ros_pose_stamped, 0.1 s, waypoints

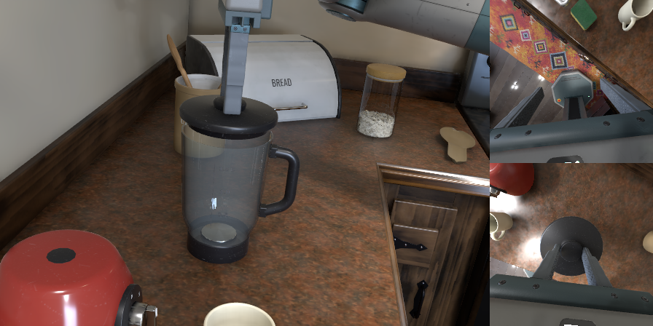R 475 -578 257, 0 0 -100, -50 -87 0, 50. L 440 -46 280, 0 0 -100, 0 -100 0, 128. Camera 949 68 510, -57 -72 -40, -80 59 9
right_pose: {position: {x: 0.4752, y: -0.5781, z: 0.2568}, orientation: {x: 0.967, y: -0.256, z: 0.000, w: 0.002}}
right_gripper: {position: 0.0496}
left_pose: {position: {x: 0.4402, y: -0.0457, z: 0.2798}, orientation: {x: -1.000, y: -0.001, z: 0.001, w: 0.001}}
left_gripper: {position: 0.1280}

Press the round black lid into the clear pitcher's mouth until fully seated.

right_pose: {position: {x: 0.4760, y: -0.5772, z: 0.2491}, orientation: {x: 0.967, y: -0.256, z: -0.001, w: 0.002}}
right_gripper: {position: 0.0396}
left_pose: {position: {x: 0.4402, y: -0.0457, z: 0.2798}, orientation: {x: -1.000, y: -0.001, z: 0.000, w: 0.000}}
